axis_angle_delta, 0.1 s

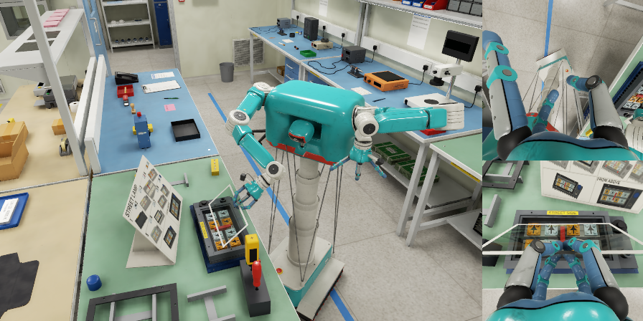R 561 -43 160, 62 -48 -63, -78 -31 -54, 3, tips 0 -7 121, 8 0 121, 0 10 119, -10 0 120. L 302 339 311, -1 0 -100, 94 34 -1, 22, tips 0 18 123, 95 0 110, 0 -18 124, -96 0 108. Base. Camera 1436 659 1071, -67 -52 -53, -60 80 -3

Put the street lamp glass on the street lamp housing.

right position: 0.0 0.0 0.1; rotation: -0.58 -0.81 -0.10 0.3; gripper: 0.0; thumb: 0.0 1.5 -1.1; index: -2.2 -0.2 -1.7; middle: -0.1 -1.7 -1.1; ring: 2.0 -0.2 -1.4
left position: -0.1 0.0 0.0; gripper: 2.2; thumb: 0.0 -0.1 0.0; index: 0.2 0.0 -0.2; middle: 0.0 0.0 0.0; ring: 0.1 0.0 0.1
base: 0.0 0.0 0.0
